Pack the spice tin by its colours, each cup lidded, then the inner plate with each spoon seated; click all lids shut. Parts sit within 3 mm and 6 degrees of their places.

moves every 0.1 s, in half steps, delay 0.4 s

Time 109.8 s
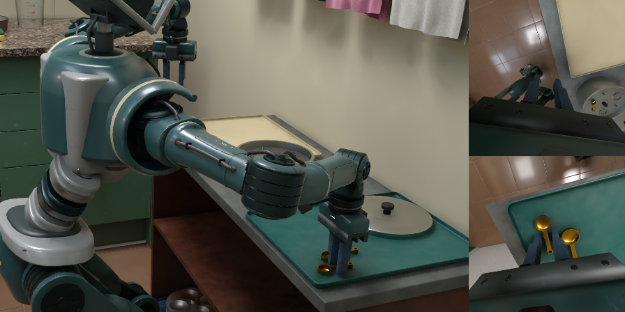C520 R561667548500600500461500592021e520598488 L466620698500600500599500488027e401593723

hold
hold
hold
R500470504
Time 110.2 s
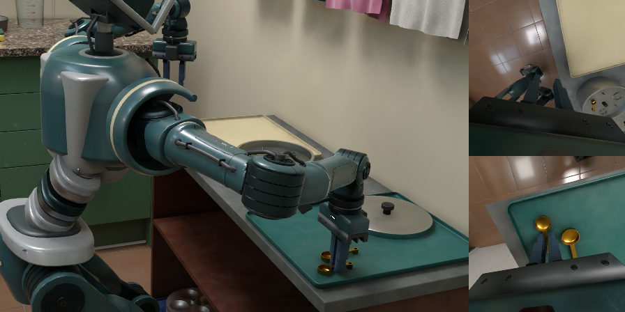C520 R561667548500600500461500592007e520598488 L466620698500600500599500488027e401593723

R497438512
R493420532500496500500
R491422557500492500500e530474530
R488438580500488500500e549464549
R483458595500486500500e556458563
R482476603500484500500e559466575
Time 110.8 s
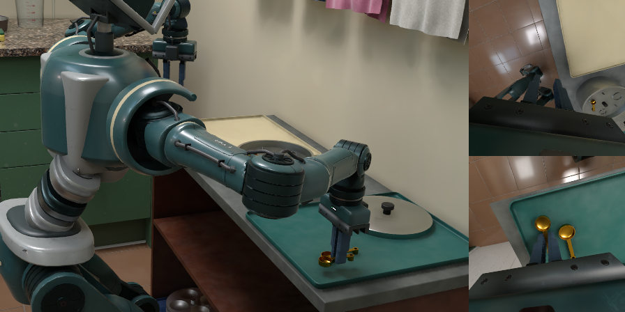C520 R561661550500600500461500592006e520598488 L466620698500600500599500488027e401593723

R483484606500484500500e556468583
R480490607500482500500
R480490607502482501500
R482490608502480501500
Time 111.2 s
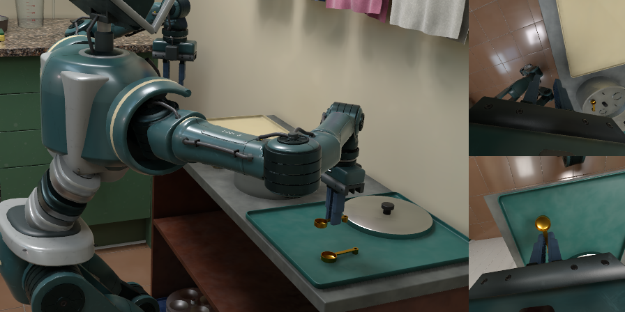C520 R558647565500600500453500588006e529591497 L466620698500600500599500488027e401593723

R482488608502480501500
R482488608500480500500
R482488608500482500500
R482490608500482500500e510484604
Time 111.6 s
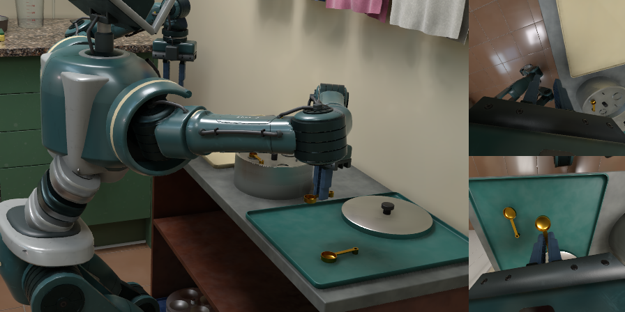C520 R555644588500600500442500582006e541585515 L466620698500600500599500488027e401593723

R483488606503482499500e502488601
R481488605503484499500e495492602
R481492605502486501500e488496604
R481496605500490500500
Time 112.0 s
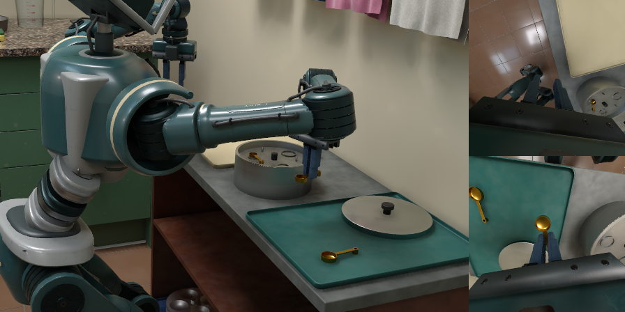C520 R551642611500600499431500573006e547582538 L466620698500600500599500488027e401593723

R483504601500494500500
R487516575503496499500
R493526547
R498520519
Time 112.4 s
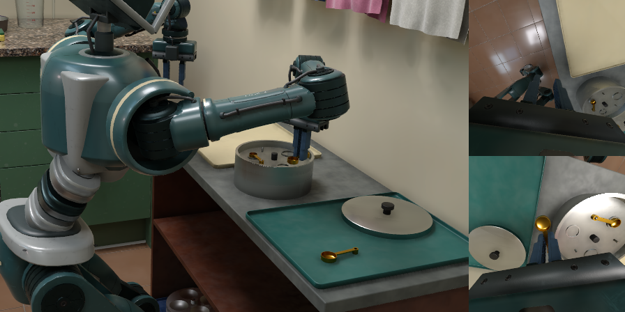C520 R548640634500600500423500564006e546580560 L466620698500600500599500488027e401593723

hold
hold
hold
R500500500
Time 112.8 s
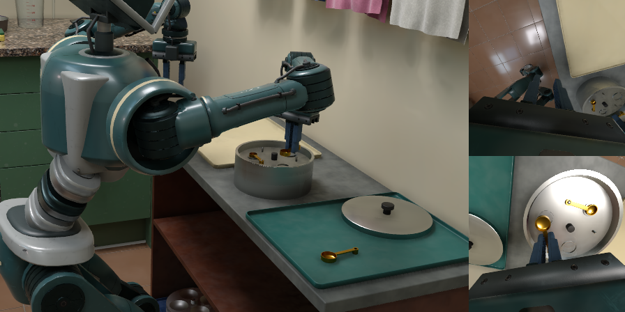C520 R545642651500600500421500561006e542582576 L466620698500600500599500488027e401593723

hold
R500508500
R500522500
R499532502
R499532502
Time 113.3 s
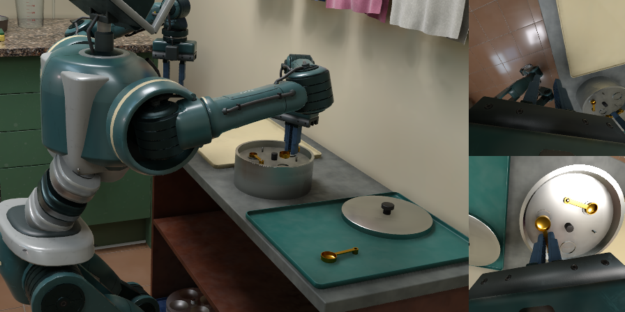C520 R545643651500600501421500561006e542583577 L466620698500600500599500488027e401593723

R500524500
hold
R500502500
hold
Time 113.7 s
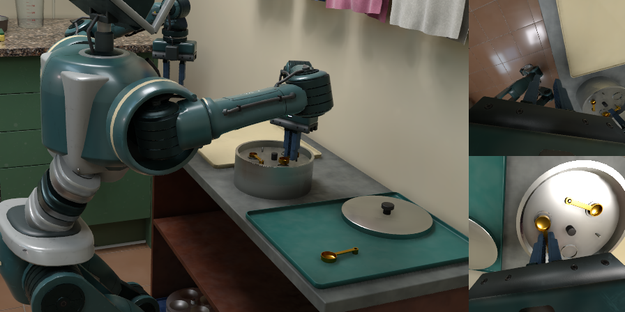C520 R545648652500600500421500561006e542585577 L466620698500600500599500488027e401593723

hold
R500500500500500500512
hold
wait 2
R500500500
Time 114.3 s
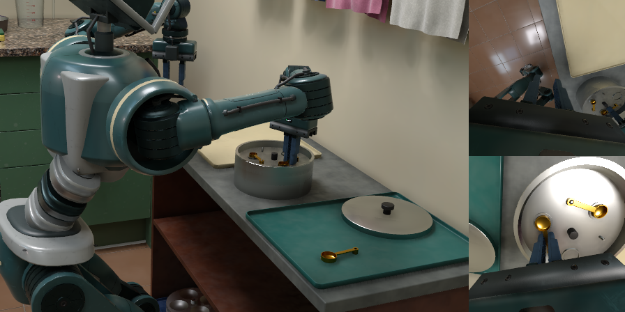C520 R545650652500600500421500561006e542586578 L466620698500600500599500488027e401593723

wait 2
R502474490
R506452476500500500503
R515454445500504500503
R522476418500508500500
R527494403500512500500
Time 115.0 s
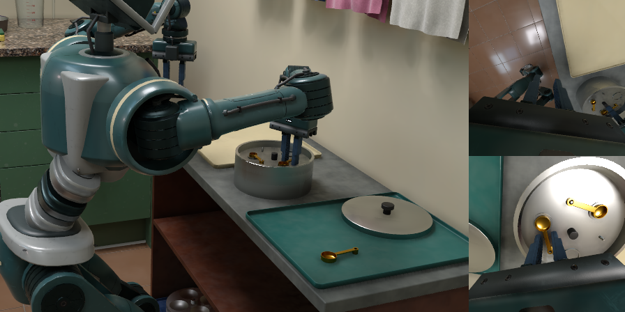C520 R545651652500600500421500561018e542586578 L466620698500600500599500488027e401593723

R526506398498514499500
R526512400497514501500
R526512400499516502500
R526512398500518500500e496502403
